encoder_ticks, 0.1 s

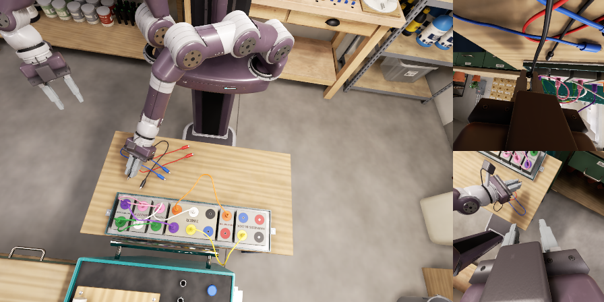R joints 55 1 29 103 -146 -54 67, 330 -401 289, 35 28 -89, 60 -80 -2, 44. L joints -57 65 9 84 -130 32 -23, 456 -252 66, 69 -31 -65, 41 91 0, 11. Torso joints 807. Base. Camera 706 28 873, -42 6 -90, -8 99 11
2674,2055,2379,3223,381,1435,2808,44,1400,2783,2152,3002,569,2417,1792,11,807,0,0,2048

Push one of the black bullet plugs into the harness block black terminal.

2674,2055,2379,3223,381,1436,2808,44,1404,2697,2143,3064,610,2396,1741,0,808,0,0,2048
